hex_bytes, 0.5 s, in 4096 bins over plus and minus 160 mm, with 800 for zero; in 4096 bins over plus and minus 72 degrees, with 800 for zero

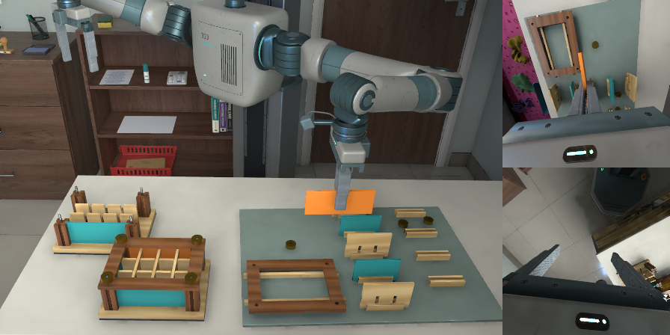R -509 490 1389, 0 100 0, 77 0 -63, 128. L 204 621 862, 1 100 0, -3 0 100, 5. Base. Camera 801, 1 52 85, 100 -1 0

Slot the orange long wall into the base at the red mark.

7FC7FC803800800800000DA39D78088047F680DFFC800800800
